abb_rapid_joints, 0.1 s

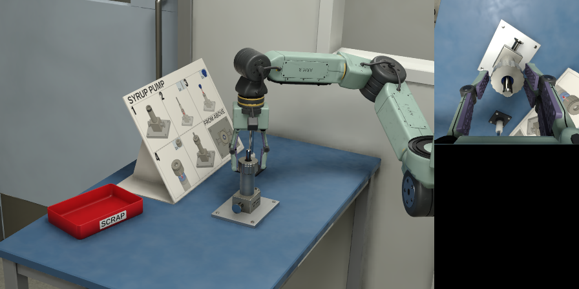R joints 57 114 -74 105 -63 98 -67, 669 9 137, 0 0 -100, 87 49 -1, 57. Torso joints 564. Camera -19 1483 852, 43 -82 -38, -88 -47 2
MoveAbsJ [56.9,113.6,-74.1,104.7,-62.8,98.4,-66.5], vmax, fine, tool0;
g_MoveTo 57.2;
Set_torso [564.4];

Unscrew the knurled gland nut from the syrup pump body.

MoveAbsJ [57.1,114.0,-74.5,104.7,-62.4,97.9,-38.4], vmax, fine, tool0;
